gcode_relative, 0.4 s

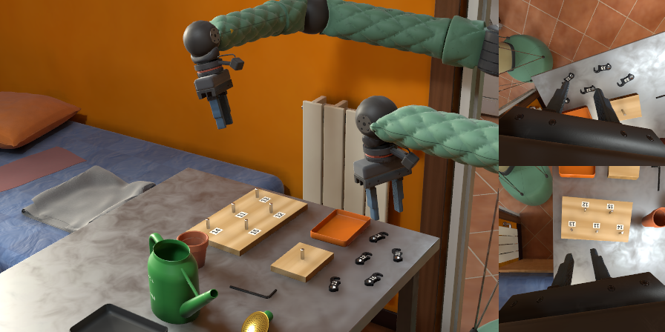R 880 -264 218, -14 28 -95, 67 73 12, 32. L 680 178 143, -10 8 -99, 99 4 -10, 48. Camera 1500 1529 961, -32 -85 -41, -93 37 -3

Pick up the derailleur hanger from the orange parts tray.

T1 G91 G1 X18.6 Y16.8 Z-16.4 A4.0 B5.3 C-14.7 S32.2
T2 G91 G1 X-8.9 Y-33.7 Z-32.0 A2.8 B-0.6 C31.1 S47.5
